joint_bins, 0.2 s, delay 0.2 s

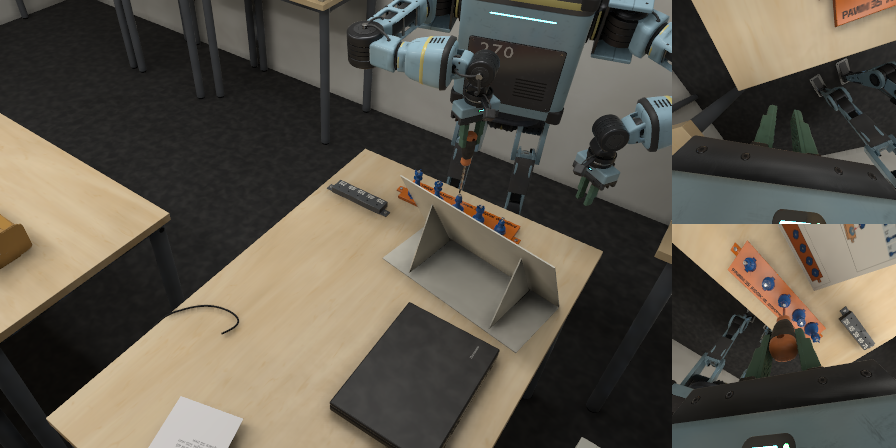R joints 100 23 -87 113 85 -92 -134, 380 -46 998, 0 1 -100, 69 -72 0, 31. L joints 92 64 -105 129 -112 73 24, 328 277 866, 0 -1 -100, -71 -71 1, 21. Torso joints 482. Base. Camera 1688 98 1898, -67 -27 -69, -37 93 0

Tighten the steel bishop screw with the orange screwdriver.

127 128 127 128 127 129 128 0 128 128 128 128 128 128 128 49 128 128 128 128
